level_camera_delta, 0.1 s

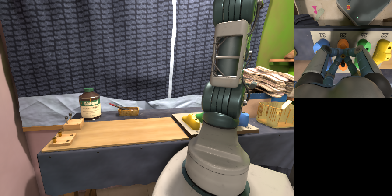R 401 216 618, 0 100 0, -81 0 58, 6, tips 0 -13 156, 12 0 156, 0 12 156, -12 0 156. Base. Camera 324, 0 25 97, 100 -1 0

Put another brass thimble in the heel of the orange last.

R499502501500500499494t500509496i485500492m500485492r515500492 B500500500
